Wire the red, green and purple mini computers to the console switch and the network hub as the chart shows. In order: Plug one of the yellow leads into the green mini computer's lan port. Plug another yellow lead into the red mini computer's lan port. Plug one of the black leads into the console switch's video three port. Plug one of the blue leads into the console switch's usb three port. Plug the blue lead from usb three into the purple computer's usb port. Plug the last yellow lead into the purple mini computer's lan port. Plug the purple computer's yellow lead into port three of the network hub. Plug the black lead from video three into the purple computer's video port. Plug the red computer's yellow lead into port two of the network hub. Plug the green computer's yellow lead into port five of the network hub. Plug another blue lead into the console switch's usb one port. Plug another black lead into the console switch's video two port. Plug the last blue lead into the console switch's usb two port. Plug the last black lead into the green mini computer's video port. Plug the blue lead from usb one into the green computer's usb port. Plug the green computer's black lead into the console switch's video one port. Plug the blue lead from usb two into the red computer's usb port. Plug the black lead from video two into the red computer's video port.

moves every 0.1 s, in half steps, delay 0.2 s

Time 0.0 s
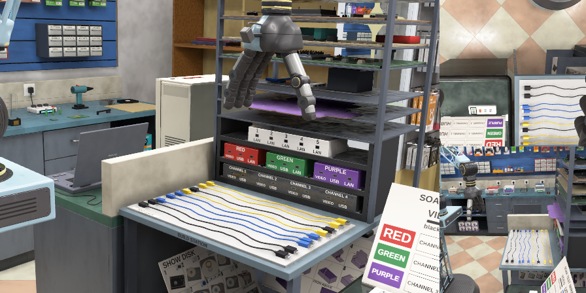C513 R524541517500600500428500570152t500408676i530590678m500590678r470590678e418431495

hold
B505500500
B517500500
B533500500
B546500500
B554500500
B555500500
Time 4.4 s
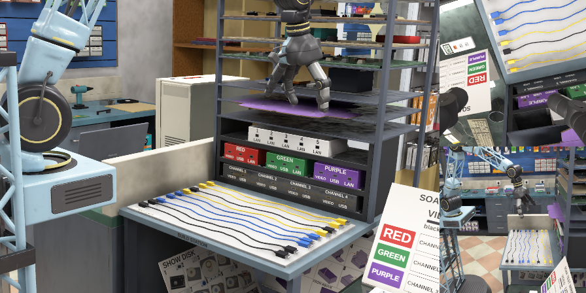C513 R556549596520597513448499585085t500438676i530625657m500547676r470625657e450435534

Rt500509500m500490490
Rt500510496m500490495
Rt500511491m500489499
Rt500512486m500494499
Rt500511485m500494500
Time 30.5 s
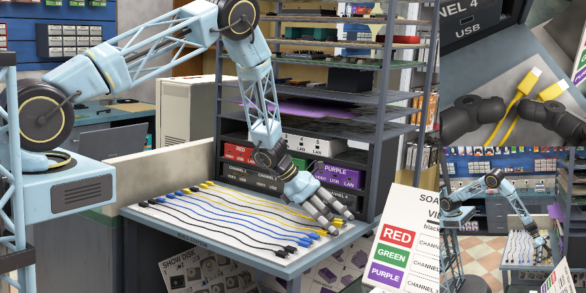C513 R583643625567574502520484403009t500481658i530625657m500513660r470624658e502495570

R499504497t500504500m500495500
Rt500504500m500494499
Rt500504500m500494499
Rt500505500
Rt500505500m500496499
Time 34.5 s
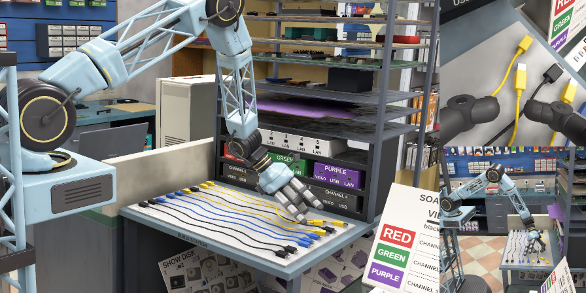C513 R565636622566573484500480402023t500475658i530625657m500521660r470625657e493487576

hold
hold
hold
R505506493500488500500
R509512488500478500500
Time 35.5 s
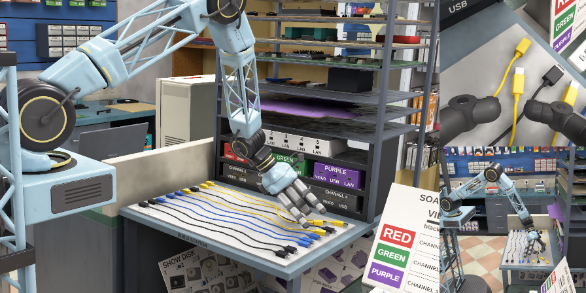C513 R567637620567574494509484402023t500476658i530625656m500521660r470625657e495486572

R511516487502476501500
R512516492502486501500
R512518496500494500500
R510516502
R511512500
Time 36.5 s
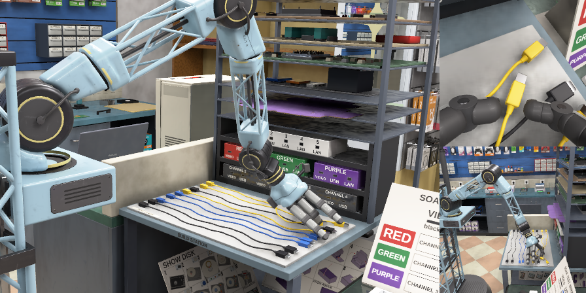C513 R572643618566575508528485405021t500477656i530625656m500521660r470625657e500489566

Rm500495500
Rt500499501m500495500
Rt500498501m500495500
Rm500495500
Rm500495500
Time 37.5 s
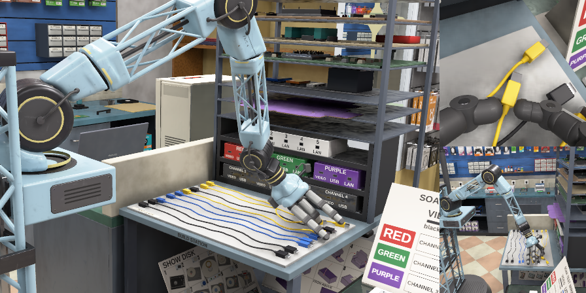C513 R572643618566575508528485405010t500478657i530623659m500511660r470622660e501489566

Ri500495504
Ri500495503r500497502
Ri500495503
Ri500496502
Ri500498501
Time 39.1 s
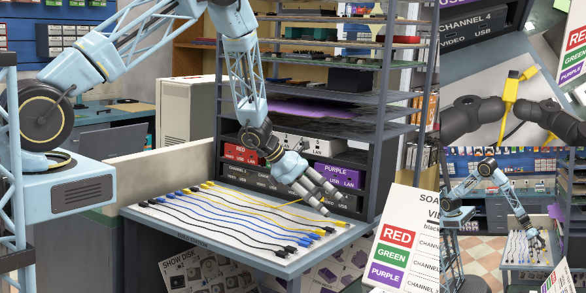C513 R571624622567573512532485406007t500480659i530600674m500510660r470608670e492475563

R436540550501474496500t500512493i500498501m500483489r500497502
R437562549502476501500t500513492m500480487
R445552554503476503500t500515491m500478485
R456522565506472507500t500517490m500476483
R473484571510472508500t500518489m500474481r500501499
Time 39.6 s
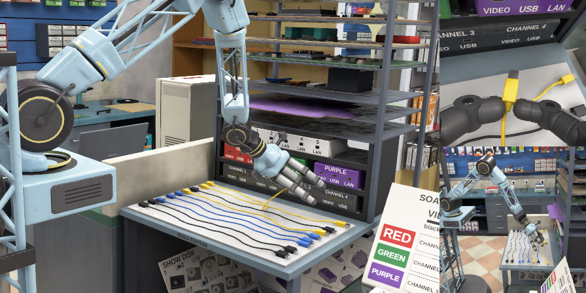C513 R555625636565570530554486417007t500480659i530594676m500510660r470603673e493476563

R492456565510476508500
R508446557508480507500r500501499
R518450549509484505500r500498501
R520466542507490503500
R521486534
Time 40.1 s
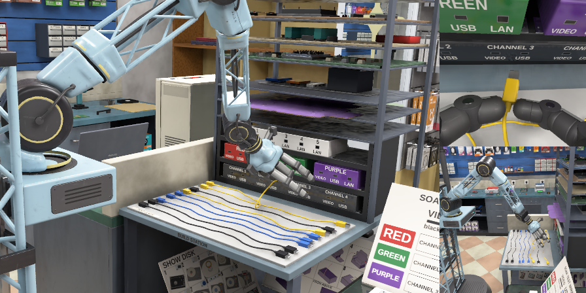C513 R551618653553571546570494429007t500480659i530594676m500511660r470603673e494474558

R515500527t500517490m500475483r500497501
R506502513500498500500t500513492i500497501m500480487r500496502
Rt500510494i500496502m500485491r500495502
R501498496t500509494i500498501m500487492r500496502
Ri500501500
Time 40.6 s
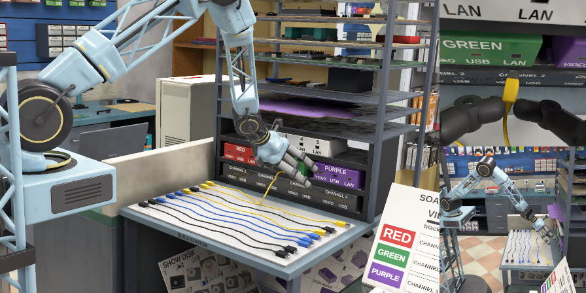C513 R554616660550570550573496432007t500480659i530593677m500510660r470599675e494475560

Rt500509495i500502499r500498501
hold
R500500500502500501500
R504500506506500507500
R512498509511498511500
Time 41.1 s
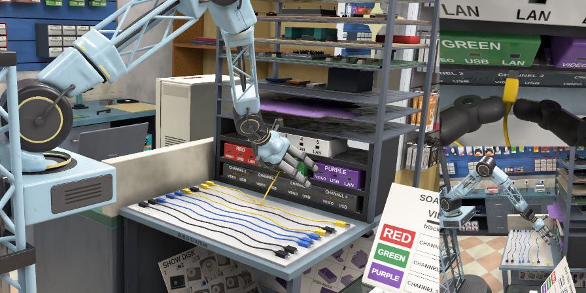C513 R555616660550570550573496432007t500480659i530593677m500511661r470595677e494476559

R515496510514496514500t500510494i500501499m500485491r500500499
R514496509514496514500t500512493m500483489
R510496508510498508500t500510494m500485491r500499500
R506500507t500512493i500501500m500483489
R506500507t500509495i500499501m500487492
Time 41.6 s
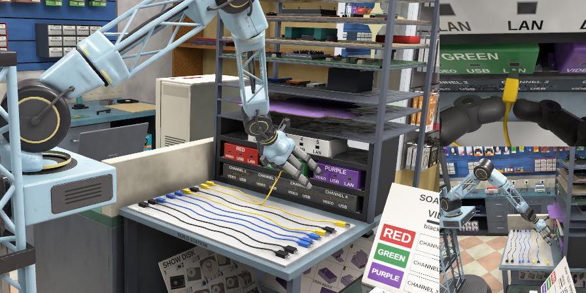C513 R557615662543570557574509433007t500480659i530594676m500511661r470594676e502480550

R504500506i500500501
R503498503
R503498503r500501500
R503500503
hold
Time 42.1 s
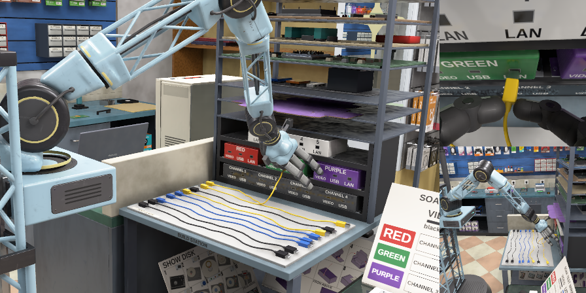C513 R558615664543569558574510434007t500480659i530594677m500511661r470594677e503481550

Rt500511493i500500499m500484490
Rt500513492m500482488
Rt500509494i500499500m500486492r500498500
R503502503506500496500t500510494m500485491r500499500
R507502505512502490500t500509494i500501500m500487492
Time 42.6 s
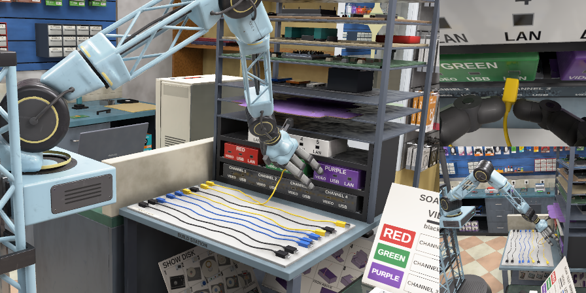C513 R559615664543569558574510434007t500480659i530594676m500511660r470594677e503481550

R509502505516504487500t500511494m500484491
R509500505516504487500t500513493m500482489r500501500
R507500505516502487500t500514492m500479487
R509500504516502485500t500517490m500476484
R512502507523504479500t500518489m500474482
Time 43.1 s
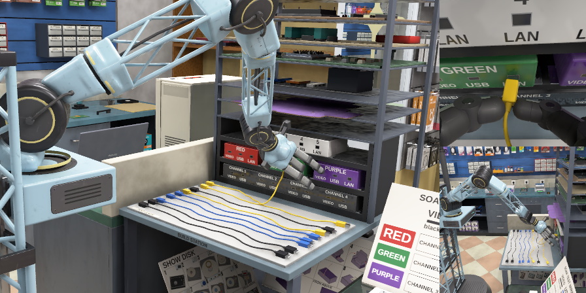C513 R559615664550559564574510433007t500480659i530595676m500510660r470594677e510489543

R514502509528506477500t500519488m500473481e552598460
R517502513525506480500m500473482e542586469
R520500516518504486500
R520498520
R524498522
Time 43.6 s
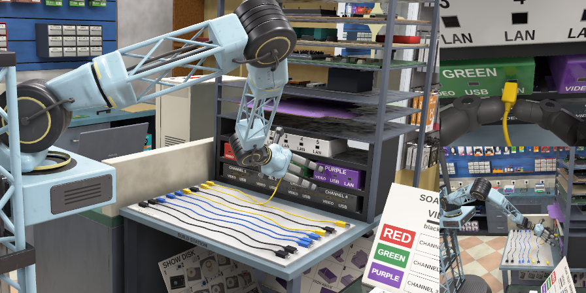C513 R560615665560537571574509433008t500480659i530595676m500510659r470594677e521508533

R524498522
hold
hold
hold
hold
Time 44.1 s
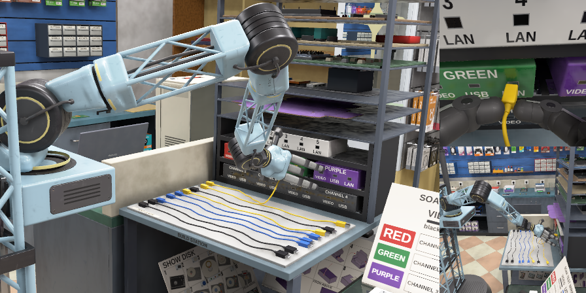C513 R560615665560535572574509433008t500480658i530595676m500511659r470594677e522510533

R525498518504500501500
R525498518504494501500
R525498518507492505500
R526498516508494507500
R523496517510504508500
R523496519508512507500
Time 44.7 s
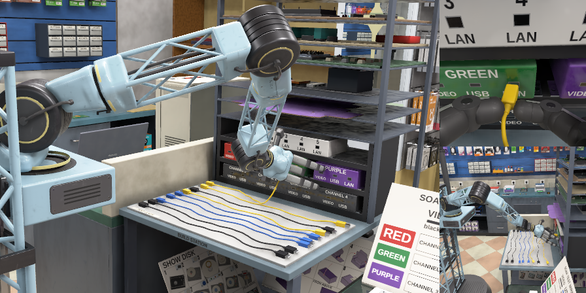C513 R561615665555535575577511438008t500479658i530595676m500511658r470594677e523512528

R520498520505516504500
R519498522499516497500
R520500520493512491500
R522500521490504488500
R523502517493494491500
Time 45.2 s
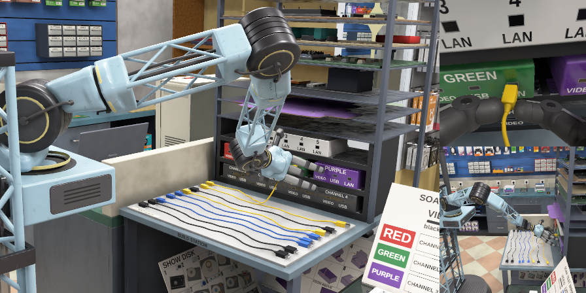C513 R560615665560535572573513433009t500479657i530595676m500511658r470594677e522511532

R524502516497488497500
R522502515504494506500
R517500513508500512500
R516498515506500511500
R514498514504500506500
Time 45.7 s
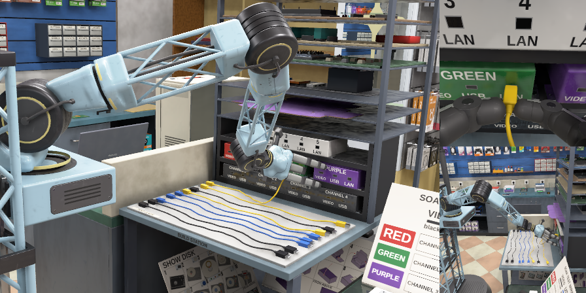C513 R562615666560534573576507435008t500481656i530597675m500512660r470594677e522511532

hold
hold
R508498507501500503500t500517492i500497501m500473482
R502500501500500500500t500512495i500498501m500481489
R500500500t500504499i500499500m500493497
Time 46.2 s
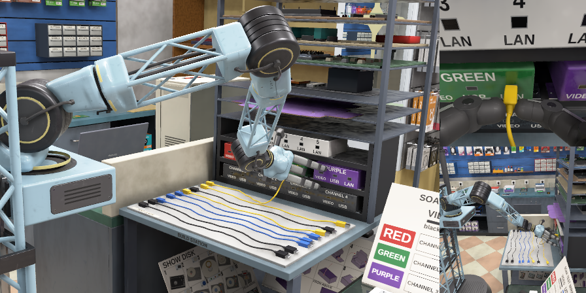C513 R562615666559534573575509435008t500481657i530597675m500512661r470594677e522511532

Rt500499499i500501500m500500499
hold
Rt500498499m500501499
R502500501t500498500m500501500
Rt500496500m500503500
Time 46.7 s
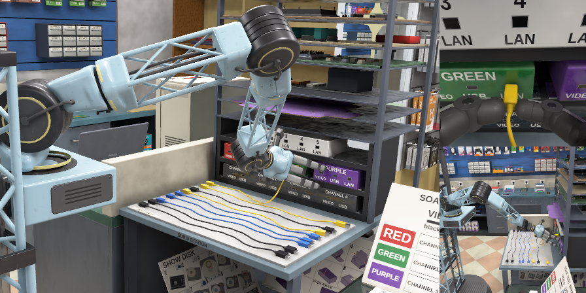C513 R561615666559534573576509435009t500480657i530597675m500513661r470594677e522511532

Rm500504500
Rt500498500m500504500
Rt500501500m500502500
R500500500t500502500
R495500496m500499500
R493502491
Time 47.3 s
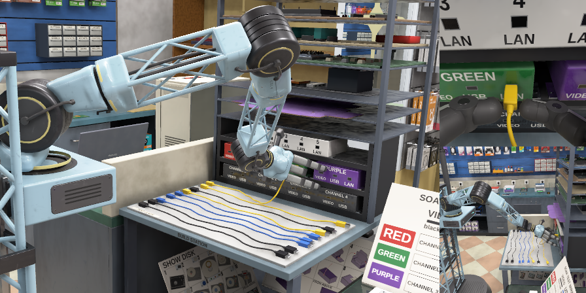C513 R562615666559534573575509435016t500478656i530597675m500517661r470594677e522511532

R490502488i500505497m500501500r500506497
R489502489t500501501i500516491m500502500r500517491
Ri500517490r500519489
R498500499i500516489r500518489
Rt500501501i500515488m500497500r500517487
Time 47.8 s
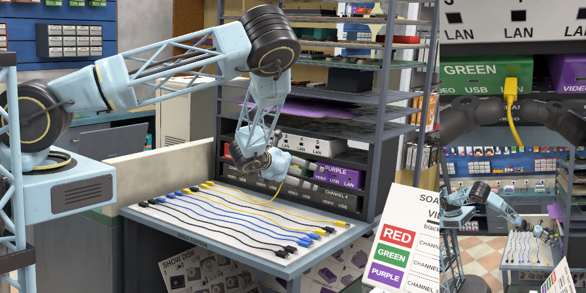C513 R560615663559534573575509435016t500479657i530606671m500518661r470604672e522510530

Rt500505501m500494500
hold
Rt500505500m500494499
Rt500504500m500494500
Rt500504500m500494500
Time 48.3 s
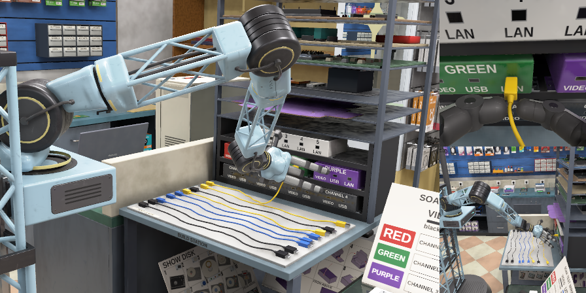C513 R560615663559534573575509435006t500483658i530624657m500513660r470621660e522510530

Rt500504500m500495500
Rt500505499m500494499
Rt500501499m500498499
Rt500503498i500498502m500494497r500502498
Rt500505496i500495505m500491495r500499501
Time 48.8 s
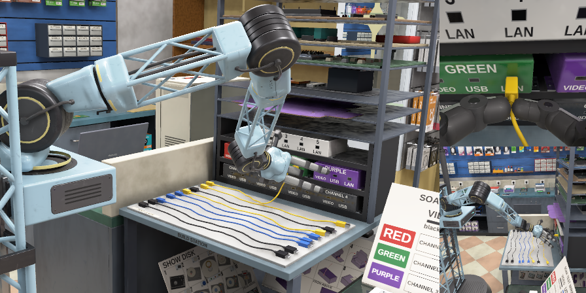C513 R559615663559534573575509435000t500486659i530624657m500509661r470621660e522510530

Rt500506496i500493506m500490494r500494505
Ri500492506r500492506
Ri500492506r500492506
Ri500492506r500493505
Ri500492505r500493504
Ri500492505r500494504
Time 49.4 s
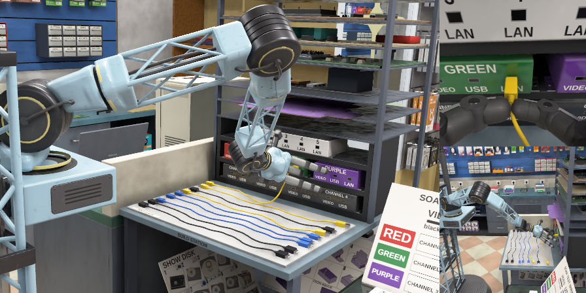C513 R560615663559534573575509435000t500486658i530615665m500508661r470612667e522510530

Rt500507496i500492505m500488494
R501500503t500512493i500493504m500481488r500497502
R505500504t500517489i500493504m500474481r500499500
R507500505m500473480r500499500
R510500508i500495502r500498501
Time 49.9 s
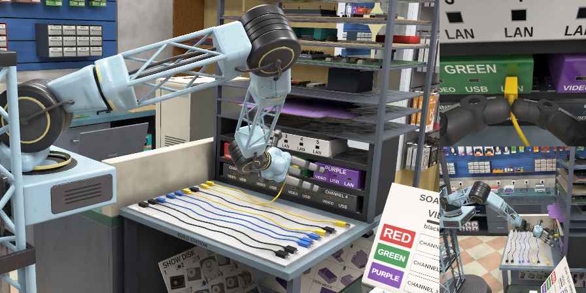C513 R560615663559534573576509435000t500486658i530603672m500508661r470605672e522511530

R510500508i500496502r500495503
R509500510i500496502r500494503
R513500511t500517489i500497501r500496502
R514500514
R516500515m500473481r500497501
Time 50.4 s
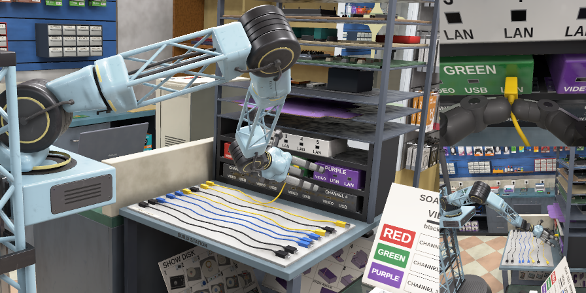C513 R560615664559534573576509435000t500486658i530597675m500509660r470601674e522511530

R517500517
hold
Rr500498501
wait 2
R510500508
R502500501
R500500500t500513492i500508496m500480487r500508496
Rt500504497i500520489m500494495r500517491
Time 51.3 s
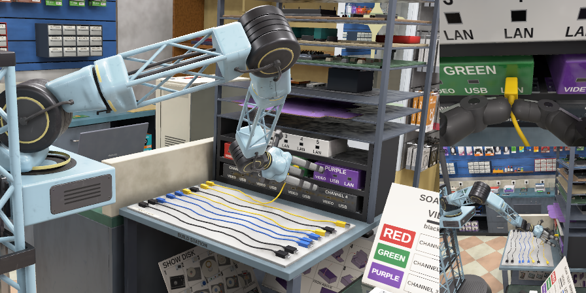C513 R560615664559534573576509435000t500486658i530595676m500509660r470595676e522511530

Rt500498499i500524486m500504499r500528482
Rt500497500i500521486m500506500
Ri500514489m500507500r500514488
hold
Rm500501500
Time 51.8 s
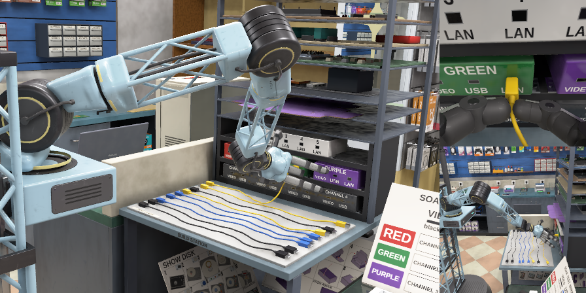C513 R560615664559534573576509435005t500485657i530619662m500512660r470621660e522511531

R501500498t500498500m500500501r500505496
R496498494r500505496
R490496488t500496500m500502500
R484494481t500494500m500505499
R480494475t500494500m500506499
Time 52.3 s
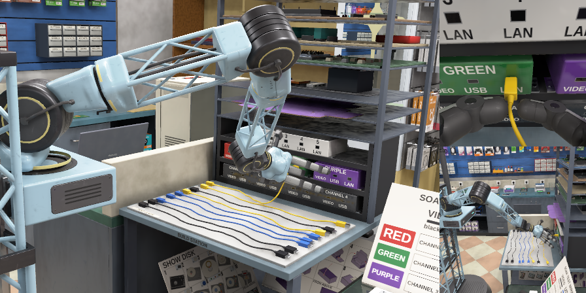C513 R560615663559534573575509435010t500482658i530625657m500515661r470623659e522510530

R477492470m500505500
R475490469
R482492480
hold
hold
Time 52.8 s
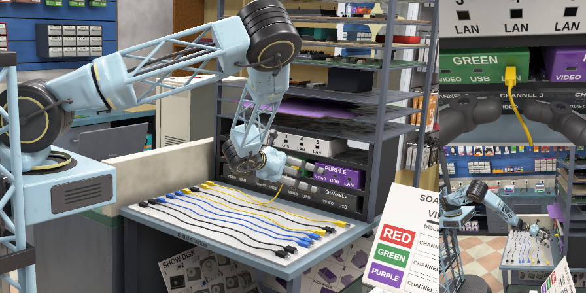C513 R554613656559534573576509435021t500476657i530625657m500521660r470625657e521506525

hold
R487494478499500502500
R477488455497504503500
R478484434493514506500
R491486428488522508500
